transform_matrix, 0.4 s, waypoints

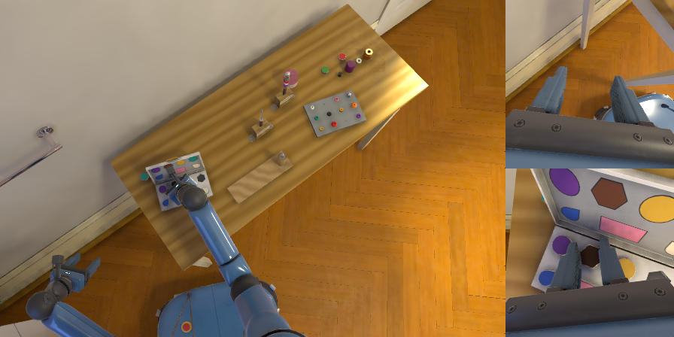R 616 13 821, 50 36 -79, 59 -81 0, 27. L 407 332 842, 52 -24 -82, -42 -91 0, 60. Base. Camera 254 -191 2089, 27 -6 -96, -21 -98 1
right matrix: 0.639 0.588 0.496 0.616 0.462 -0.809 0.364 0.013 0.615 -0.004 -0.789 0.821; gripper: 0.027
left matrix: 0.745 -0.415 0.522 0.407 -0.340 -0.910 -0.239 0.332 0.574 0.000 -0.819 0.842; gripper: 0.060
base: 0.000 0.000 0.000

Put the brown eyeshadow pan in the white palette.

right matrix: 0.633 0.593 0.498 0.616 0.466 -0.805 0.367 0.013 0.619 0.000 -0.786 0.816; gripper: 0.017
